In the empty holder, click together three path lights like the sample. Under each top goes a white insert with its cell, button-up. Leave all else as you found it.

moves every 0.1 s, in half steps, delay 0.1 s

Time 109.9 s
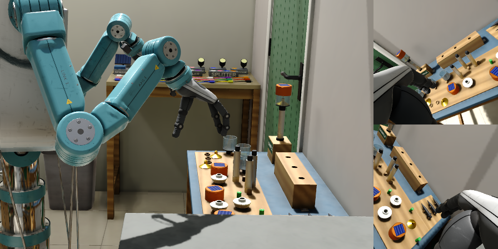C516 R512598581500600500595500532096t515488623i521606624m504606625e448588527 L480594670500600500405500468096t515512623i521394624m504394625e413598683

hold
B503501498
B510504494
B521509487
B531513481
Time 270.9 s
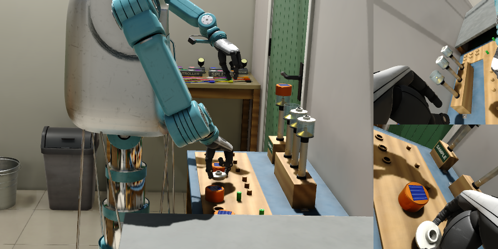C516 R532655670500600500583500556029t515515624i515574625m507544570e504594584 L545591737517597480439526575006t515468624i516438626m506457574e469518798

R542420515498496500500m500500497
R558414521498494500500
R564412523500494500500t501508499i501493499m500500497
R566412523500496500500t500506499i500494500m500500497
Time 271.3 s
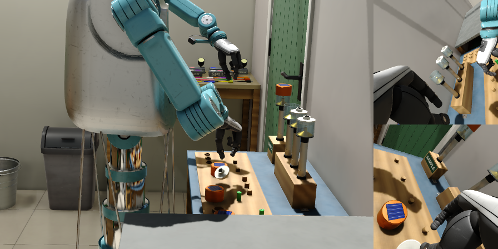C516 R539641672500600500582500557015t515525624i516565624m507544567e513589586 L544591737517597480439526575006t515468624i516438626m506457574e469518798

R554428519500496500500t500500501i499502502m500500508e548464521
R526464510t500500501i499502502e528478510
R506492502t499500501i499500501
Rt500503500i500497500
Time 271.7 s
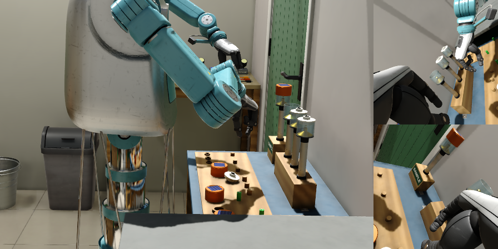C516 R551624677500600500580500560010t515528624i516563625m507543571e523582589 L545591737516597480439526575006t515468624i516438626m506457574e469518798

R500500500t500504500i500496500
Rt500504500i500496500
Rt500504500i501496500
Rt500503500i501496500
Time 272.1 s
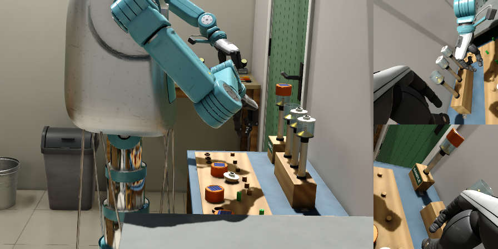C516 R551624677500600500580500560005t515532624i516560625m507544574e523582589 L545591737517597480439526575006t515468624i516438626m506457574e469518798

Rt500503500i501496500
Rt500503500i500496500
Rt500504500i500496500
Ri500496500
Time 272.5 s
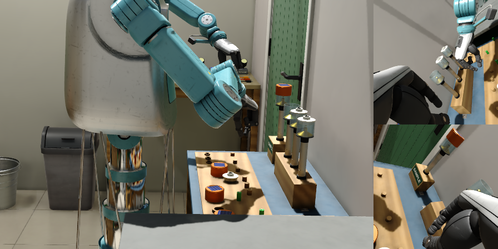C516 R551624677500600500580500560000t516536624i517555625m507544574e523582589 L545591737517597480439526575006t515468624i516438626m506457574e469518798

Rt500497500i500503500
R496508500t500491500i499512500
R492518500500498500500t500485500i499518500
R488528498500496500500t500483500i499520500
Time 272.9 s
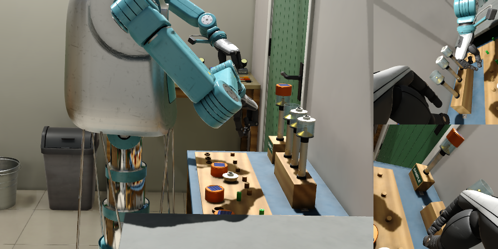C516 R551625677500600500580500560000t516535624i516556625m507544574e522583589 L545591737517597480439526575006t515468624i516438626m506457574e469518798

R486536498t499481500i499520500
R484542498500496500500t500482500i500518500
R484542498500496500500i500512500
R484542498500496500500t500493500
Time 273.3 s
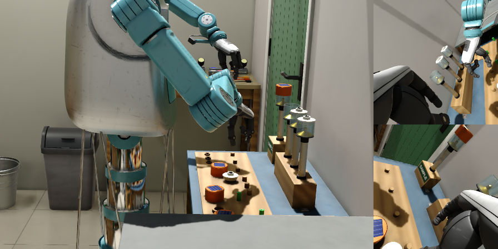C516 R548631677500600500579500561029t515517624i515577626m507544574e519585588 L545591737517597480439526575006t515468624i516438626m506457574e469518798

R486542498500496500500
R484542500500496500500
R484540500500496500500
R484540500e490508500
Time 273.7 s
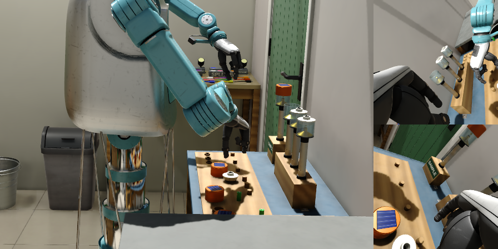C516 R544641676500600500577500564043t515507624i515586626m507544574e516588588 L545591737517597480439526575006t515468624i516438626m506457574e469518798

R488538498500498500500
R494530498
R498520500
R500510500
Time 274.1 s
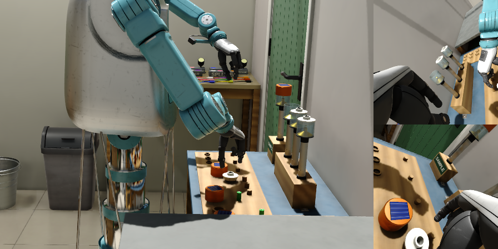C516 R542649676500600500575500566043t515507624i515586626m507544574e513590588 L545591737516597480439526575006t515468624i516438626m506457574e469518798

R500504500
hold
hold
R500508500
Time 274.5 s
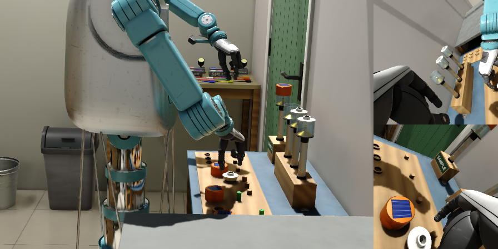C516 R542650676500600500575500566043t515507624i515586626m507544574e513590588 L545591737517597480439526575006t515468624i516438626m506457574e469518798

R500518502502498500500t500504500i500498500
R500528502t500506500i500496500
R500534500t500506500
R500530500t500505500i500496500
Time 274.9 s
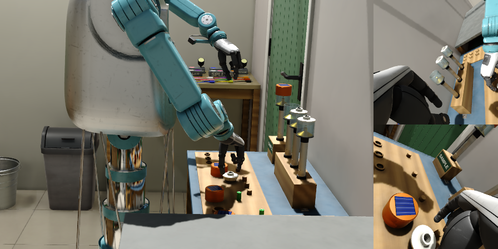C516 R542655676500600500575500566038t515511624i515584626m507544574e512591589 L545591737517597480439526575006t515468624i516438626m506457574e469518798

R500520500i500496500
R500510500t500503500i500496500
Rt500503500i500495500
Rt500504500i500495500
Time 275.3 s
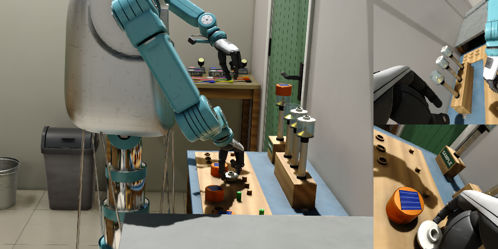C516 R542659676500600500575500566032t515515624i515579626m507544574e510592590 L545591737517597480439526575006t515468624i516438626m506457574e469518798

Ri500498500
Ri500497500
Rt501506499i501493499m500500498
R500498500t501510499i501489498m500500497
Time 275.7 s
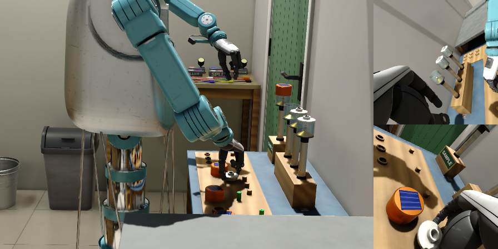C516 R542659676500600501575500566030t515516624i515578626m507544574e510592590 L545591737517597480439526575006t515468624i516438626m506457574e469518798

R500484500
R502468500t501511498i501489498m500500497
R502448500t501512498m500500497
R504430502m500500497e526480490
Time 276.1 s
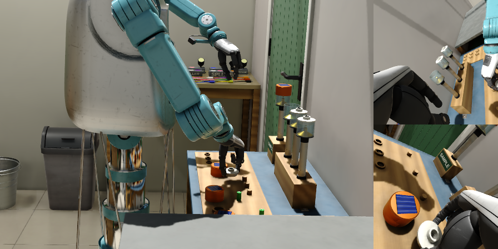C516 R542654676500600501575500566029t515516624i516576625m507544570e511591589 L545591737517597480439526575006t515468624i516438626m506457574e469518798

R510412504m500500497e534472492
R520402506e540470500
R530398510t501511499m500500497e544466509
R538400514
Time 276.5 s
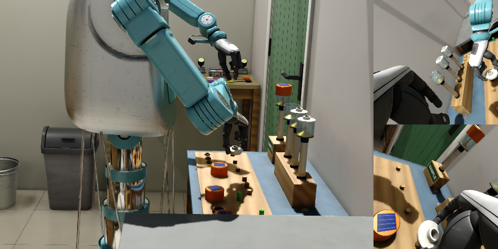C516 R545635677500600501575499566028t515517624i516576625m507544567e518586587 L544591737517597480439526575006t515468624i516438626m506457574e469518798

R546402519m500500497
R550406519
R552406521
R556410521m500501498
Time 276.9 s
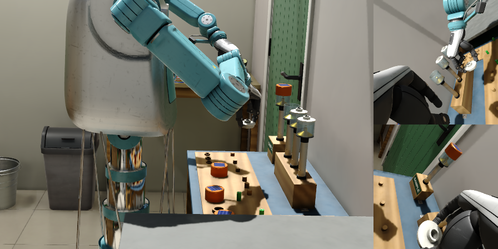C516 R555614681500600501575500566028t515517624i516576625m507544564e527578591 L545591737517597480439526575006t515468624i516438626m506457574e469518798

R566420521e544446531
R578432521
R590452521
R596474521
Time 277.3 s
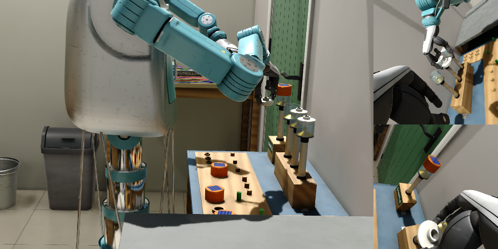C516 R570598685500600500575500566029t515517624i516576625m507545562e536567598 L544591737516597480439526575006t515468624i516438626m506457574e469519798

R588488519
R572494515
R548506511
R526512506500498498500
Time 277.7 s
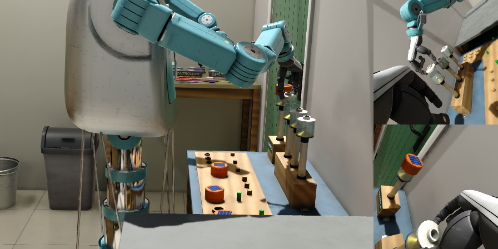C516 R585595689499600500575501566029t515517624i516576625m507545562e540560606 L545591737517597480439526575006t515468624i516438626m506457574e469518798

R508510502
hold
R500502498
hold
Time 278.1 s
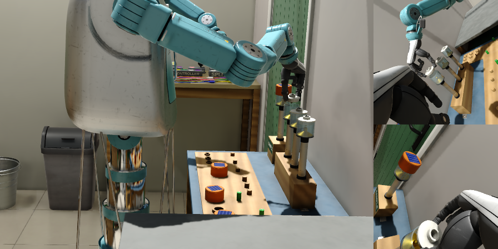C516 R589597690500600500574500567029t515517624i516576625m507545562e540560608 L544591737517597480439526575006t515468624i516438626m506457574e469518798

hold
hold
R500508502
R500516502
R500518502
